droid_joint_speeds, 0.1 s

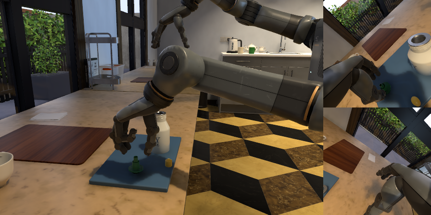R joints 102 40 -67 76 -107 86 -122, 605 46 305, 0 0 -100, 100 0 0, 96, tips 17 -13 122, 29 106 124, 6 107 125, -18 107 121. L joints 5 68 -4 111 55 -64 25, 566 421 74, 1 0 -100, -100 1 -1, 38, tips 17 -19 123, 26 -74 125, 6 -74 125, -13 -40 66. Torso joints 536. Camera 332 902 313, 32 -91 -26, -94 -34 0

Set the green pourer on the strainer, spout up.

[0.00, 0.00, 0.00, 0.00, 0.00, 0.00, 0.00, 0.00, 0.000, 0.000, 0.000, 0.000, 0.000, 0.000, 0.000, 0.000, 0.000, 0.000, 0.000, 0.000, -0.01, -0.10, -0.13, -0.10, -0.13, 0.14, -0.03, 0.69, 0.000, -0.020, 0.000, 0.000, 0.030, 0.000, 0.000, 0.020, 0.000, 0.000, 0.000, 0.000, 0.001]
